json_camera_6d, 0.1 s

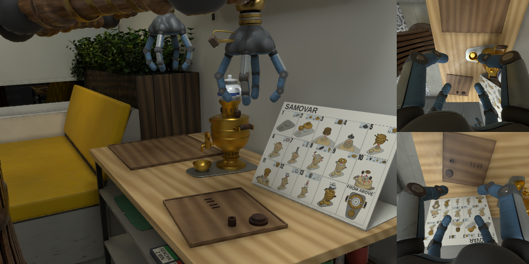R 139 -97 976, 4 97 22, 31 -22 93, 100, tips 0 -60 179, 60 0 179, 0 60 179, -60 0 179. L -106 -241 1329, 4 97 22, 31 -22 93, 100, tips 0 60 179, 59 0 179, 0 -60 179, -59 0 179. Base. Camera 451, -4 -98 -22
{"right": {"position": [0.139, -0.097, 0.976], "rotation": [-0.951, -0.032, 0.308, 0.307, -0.220, 0.926], "gripper": 0.100, "thumb": [0.000, -0.060, 0.179], "index": [0.060, 0.000, 0.179], "middle": [0.000, 0.060, 0.179], "ring": [-0.060, 0.000, 0.179]}, "left": {"position": [-0.106, -0.241, 1.329], "rotation": [-0.950, -0.035, 0.310, 0.310, -0.220, 0.925], "gripper": 0.100, "thumb": [0.000, 0.060, 0.179], "index": [0.059, 0.000, 0.179], "middle": [0.000, -0.060, 0.179], "ring": [-0.059, 0.000, 0.179]}, "base": [0.000, 0.000, 0.000]}

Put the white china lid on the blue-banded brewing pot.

{"done": true}
